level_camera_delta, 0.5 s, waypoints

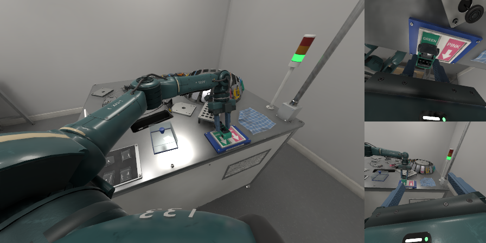R 443 119 24, -20 7 98, 90 -39 21, 110. L 183 375 403, 13 90 -41, 94 2 35, 41. Base. Head 29 40. Camera 444, 0 64 76, 100 0 0

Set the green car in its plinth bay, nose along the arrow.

L503540498499500500492 B500500500
